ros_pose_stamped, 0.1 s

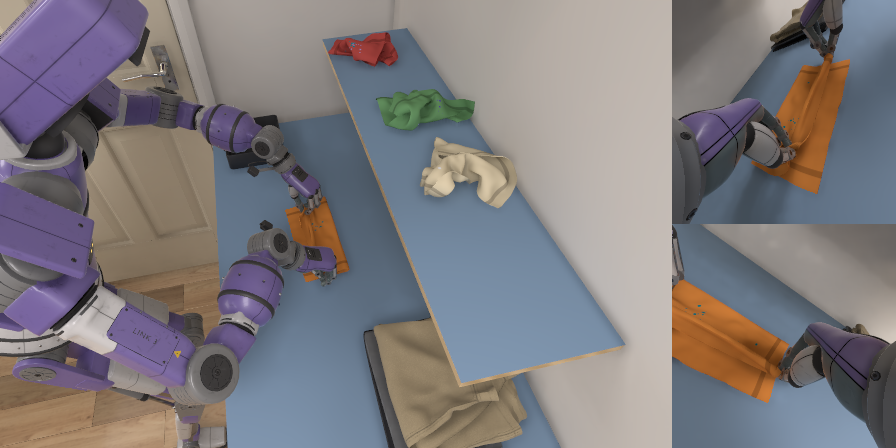R 492 -12 784, 2 7 -100, 100 3 2, 0, tips 12 47 123, 21 47 125, 3 48 126, -13 47 122. L 496 216 782, 1 -1 -100, -75 66 -2, 0, tips 20 -40 124, 22 -53 122, 5 -43 114, -11 -42 111. Base. Camera 416 -625 1700, 13 64 -76, 97 -23 -3
right_pose: {position: {x: 0.4917, y: -0.0119, z: 0.7841}, orientation: {x: -0.695, y: -0.718, z: -0.033, w: 0.020}}
right_gripper: {position: 0.0000}
right_thumb: {thumb_x: 0.0122, thumb_y: 0.0473, thumb_z: 0.1226}
right_index: {index_x: 0.0213, index_y: 0.0468, index_z: 0.1245}
right_middle: {middle_x: 0.0034, middle_y: 0.0485, middle_z: 0.1262}
right_ring: {ring_x: -0.0127, ring_y: 0.0473, ring_z: 0.1217}
left_pose: {position: {x: 0.4961, y: 0.2157, z: 0.7823}, orientation: {x: -0.412, y: 0.911, z: -0.008, w: 0.002}}
left_gripper: {position: 0.0000}
left_thumb: {thumb_x: 0.0200, thumb_y: -0.0397, thumb_z: 0.1238}
left_index: {index_x: 0.0216, index_y: -0.0535, index_z: 0.1224}
left_middle: {middle_x: 0.0051, middle_y: -0.0434, middle_z: 0.1139}
left_ring: {ring_x: -0.0110, ring_y: -0.0423, ring_z: 0.1111}
base: {forward: 0.0000, left: 0.0000, turn_left: 0.000}

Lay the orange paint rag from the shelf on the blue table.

right_pose: {position: {x: 0.4917, y: -0.0129, z: 0.7811}, orientation: {x: -0.695, y: -0.718, z: -0.032, w: 0.020}}
right_thumb: {thumb_x: 0.0202, thumb_y: 0.0815, thumb_z: 0.1012}
right_index: {index_x: 0.0181, index_y: 0.0243, index_z: 0.1126}
right_middle: {middle_x: 0.0051, middle_y: 0.0350, middle_z: 0.1186}
left_pose: {position: {x: 0.4966, y: 0.2156, z: 0.7788}, orientation: {x: -0.412, y: 0.911, z: -0.008, w: 0.002}}
left_thumb: {thumb_x: 0.0195, thumb_y: -0.0503, thumb_z: 0.1197}
left_index: {index_x: 0.0201, index_y: -0.0421, index_z: 0.1169}
left_middle: {middle_x: 0.0050, middle_y: -0.0431, middle_z: 0.1137}
left_ring: {ring_x: -0.0109, ring_y: -0.0421, ring_z: 0.1110}
base: {forward: -0.0001, left: -0.0002, turn_left: 0.000}
